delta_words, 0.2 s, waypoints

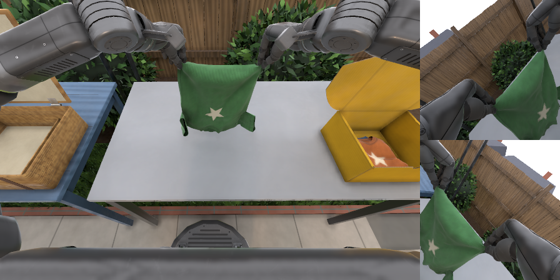R 150 261 439, -12 95 29, -36 -31 88, 0, tips 14 45 124, 21 53 126, 3 52 126, -13 47 122, -28 49 109. L -84 261 439, 11 95 29, -35 31 -88, 0, tips 15 -43 125, 23 -54 127, 2 -50 126, -12 -47 122, -28 -49 109. Base. Head 0 54. Camera 631, 0 82 57, 100 0 0

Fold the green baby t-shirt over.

R left 6 up 27 away 7 tipaway 1 tipleft 1t505531483i498480491m502489494r500500500 L left 8 up 26 away 7 tipaway 2t504463482i496524489m503511494r500500500l500500500 B500500500 E500499
